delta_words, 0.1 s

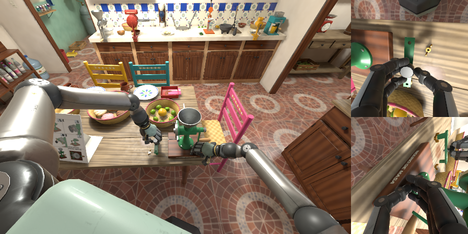R 112 736 403, -67 66 35, -58 -75 32, 0, tips 0 -5 142, 23 2 146, 0 9 148, -23 2 146. L -127 695 449, 21 98 1, -98 21 -4, 28, tips 0 18 143, 23 -10 143, 0 -27 148, -23 -11 144. Base. Camera 782, 0 73 68, 100 0 0

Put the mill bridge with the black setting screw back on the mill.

R down 7 near 1 tipleft 1t500497501i500500500m500495498r500500500 L up 9 away 2 tipright 16 close 15t500485494i500501500m500524492r500502499 B500500500
